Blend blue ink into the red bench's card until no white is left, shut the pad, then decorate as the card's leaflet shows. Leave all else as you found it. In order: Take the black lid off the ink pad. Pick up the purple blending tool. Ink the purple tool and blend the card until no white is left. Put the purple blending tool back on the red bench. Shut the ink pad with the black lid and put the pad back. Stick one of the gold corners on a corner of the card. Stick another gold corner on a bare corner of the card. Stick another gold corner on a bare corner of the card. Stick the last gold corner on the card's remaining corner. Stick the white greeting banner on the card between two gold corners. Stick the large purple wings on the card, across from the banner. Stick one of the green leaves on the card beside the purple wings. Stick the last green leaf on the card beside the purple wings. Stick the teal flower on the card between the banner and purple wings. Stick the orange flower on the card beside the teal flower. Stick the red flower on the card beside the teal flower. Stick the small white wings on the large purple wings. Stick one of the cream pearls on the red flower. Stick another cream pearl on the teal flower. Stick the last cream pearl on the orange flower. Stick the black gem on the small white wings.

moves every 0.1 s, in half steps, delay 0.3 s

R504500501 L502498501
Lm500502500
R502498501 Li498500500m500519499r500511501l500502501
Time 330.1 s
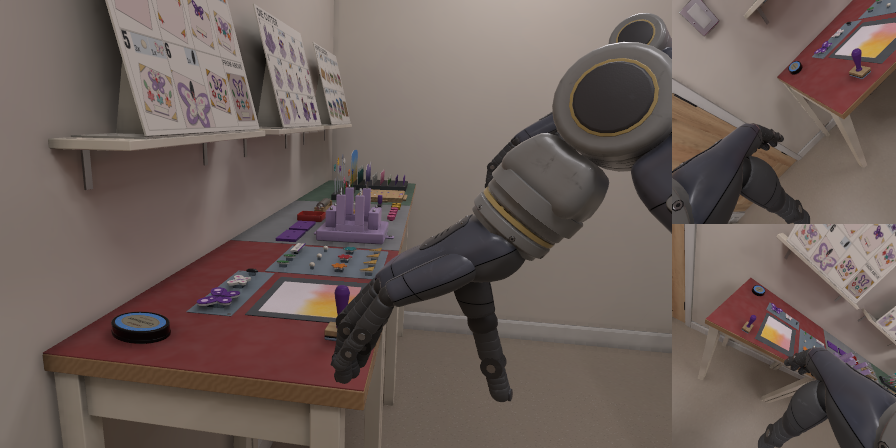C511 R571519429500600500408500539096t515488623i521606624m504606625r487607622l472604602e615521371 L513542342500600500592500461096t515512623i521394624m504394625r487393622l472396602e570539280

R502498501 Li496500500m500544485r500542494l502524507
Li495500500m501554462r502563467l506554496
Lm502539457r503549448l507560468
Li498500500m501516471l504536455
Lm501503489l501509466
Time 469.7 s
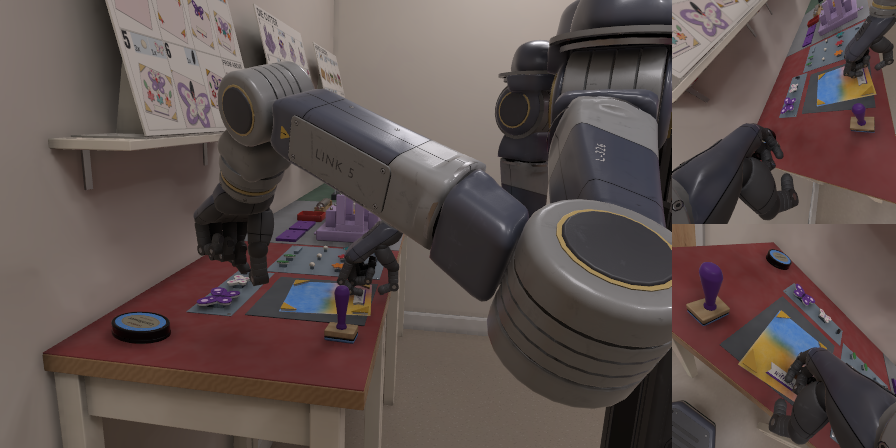C511 R514571460513599498402513511014t518526607i517567607m507543574r490540565l478540559e591562485 L470540393500600500547500412012t518472607i517433608m506457574r490460566l478461559e531517318

R504502501t499496500i499505501
R504488501t498492500i498511501
R496474501i499512501
R464464502500502500500i499506500
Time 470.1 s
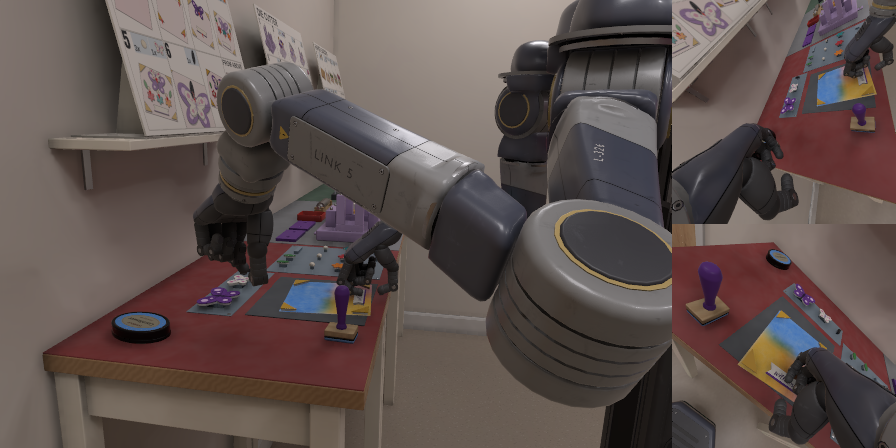C511 R514571461513599498402513511014t518526607i517567607m507543574r490540566l479539559e591562485 L470540393500600500547500411012t518472607i517433608m506457574r490460566l478461559e530517318

R428462497501504504500i500500499
R396474491500504506500i500498500
R378490488500504508500e396454525
R371496490500506508500i500499500e409454512
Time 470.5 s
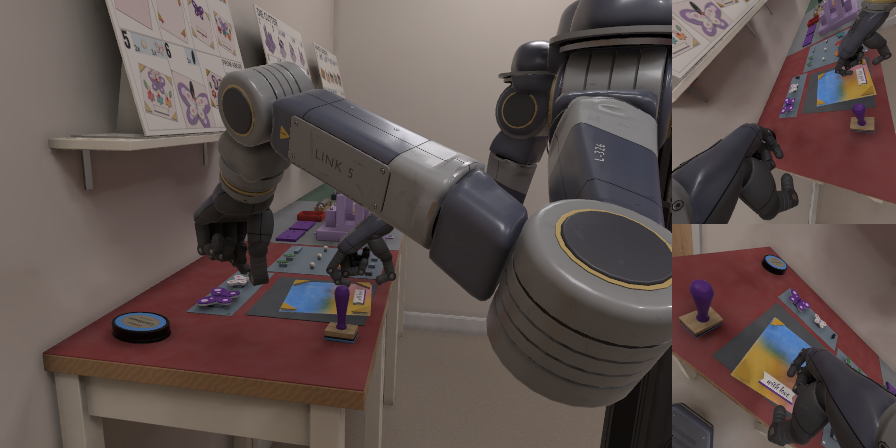C511 R509565461513599499402513512027t516518607i516578608m507543574r490540566l479539560e578559498 L470540393500600500547500412012t518472607i517433608m506457574r490460566l478461559e530517318

R373498492499506510500e419454498
R373500492501506511500e426454490
R374502495501506511500e430454483
R382504495501506509500e438456477
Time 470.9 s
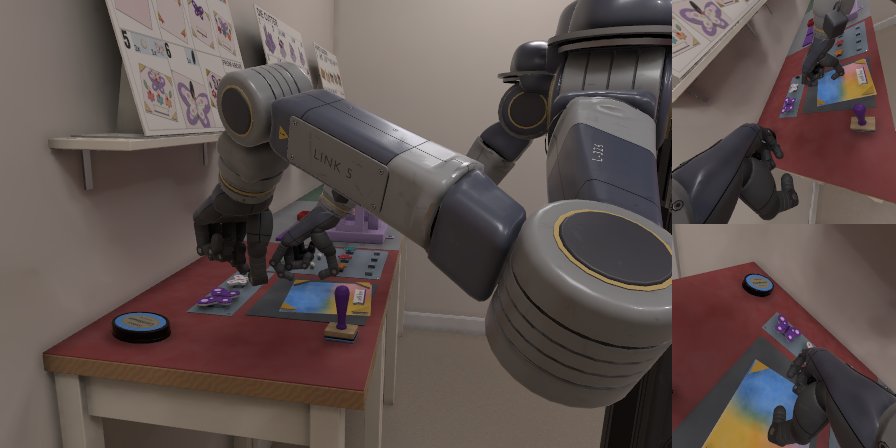C511 R482563458509600499402509516026t516518607i516576608m507543574r490540566l479539560e553549504 L470540393500600500547500412012t518472607i517433608m506457574r490460566l478461559e531517318

R399506496501504509500e449460474
R432514498e472476481
R466520502500502506500e490492491
R488516505
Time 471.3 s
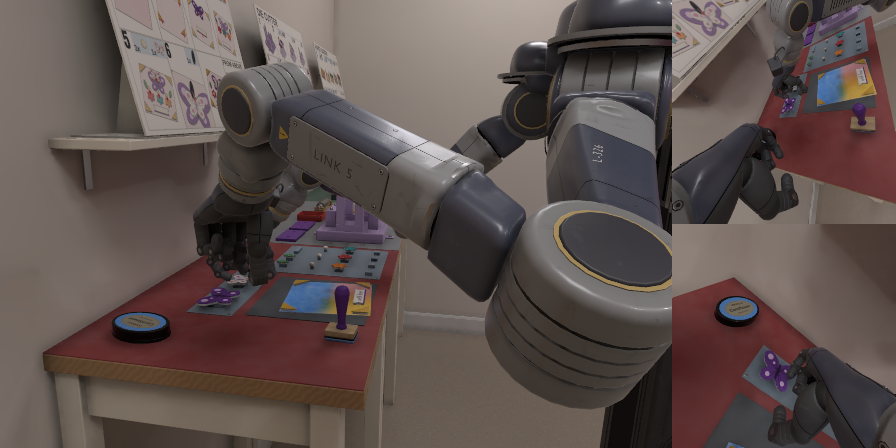C511 R455563456503600500402503520026t516518607i516576608m507543574r490540566l479539560e537539501 L470540393500600500547500412012t518472607i517433608m506457574r490460566l478461559e531517318

hold
hold
hold
hold
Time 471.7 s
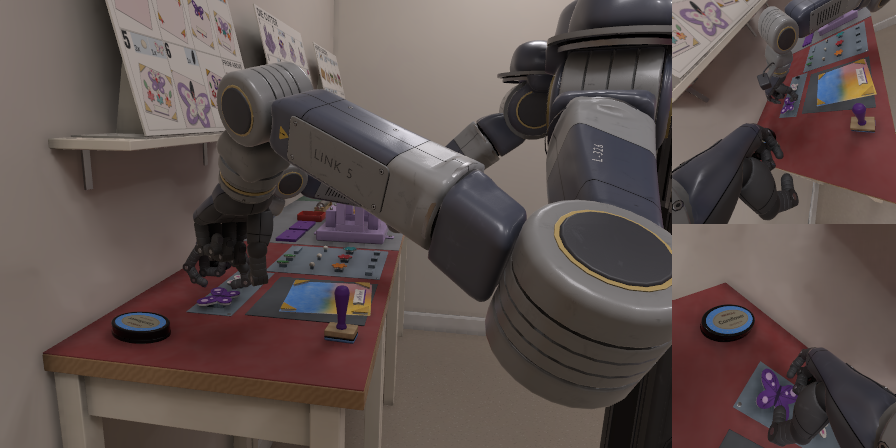C511 R447566455501600500402501521026t516518607i516576608m507543574r490540566l479539560e533535498 L470540393500600500547500412012t518472607i517433608m506457574r490460566l478461559e531517318

hold
R503500503
hold
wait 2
R504506501
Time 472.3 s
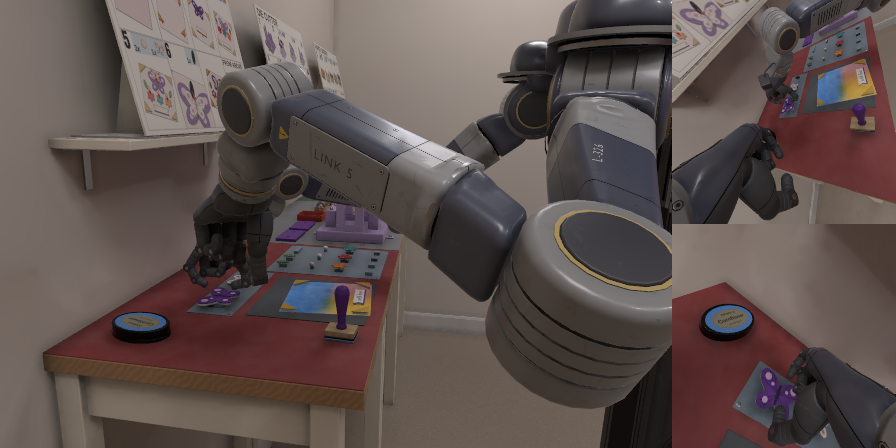C511 R447566456500600500402500521026t516518607i516576608m507543574r490540566l479539560e534535498 L470540393500600500547500411012t518472607i517433608m506457574r490460566l478461559e531517318

R504514501
R504518501
R504518501
hold
R502502501
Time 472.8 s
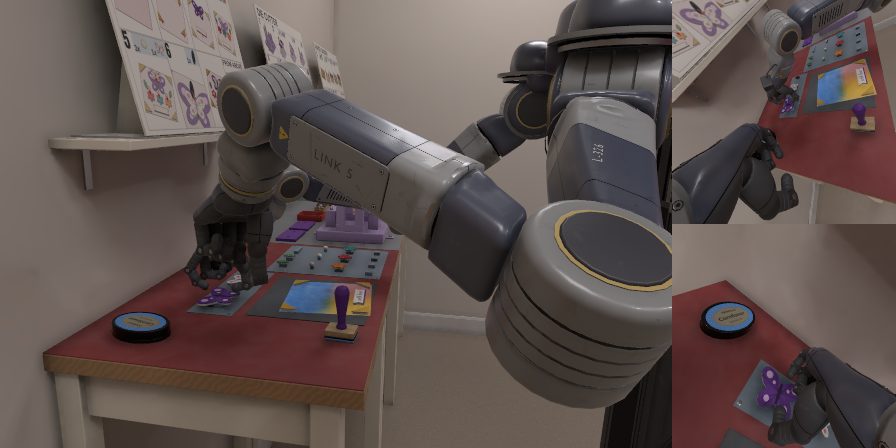C511 R448568456500600500402500521026t516518607i516576608m507543574r490540566l479539560e534536498 L470540393500600500547500411012t518472607i517433608m506457574r490460566l478461559e531517318

hold
hold
Rt501504500i501496500
Rt501505500i501495500
Ri501495500
